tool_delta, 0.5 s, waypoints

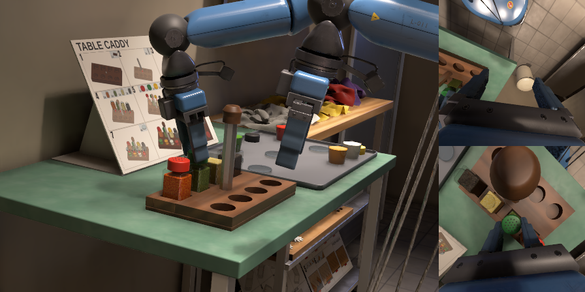R -19 324 1330, 26 96 13, 43 0 -90, 39. L 127 248 1061, -17 98 3, -20 0 -98, 94. Base. Camera 422, 2 23 97, 100 -8 0

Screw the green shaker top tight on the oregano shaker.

R501497502465500613494 L499500500 B500500500
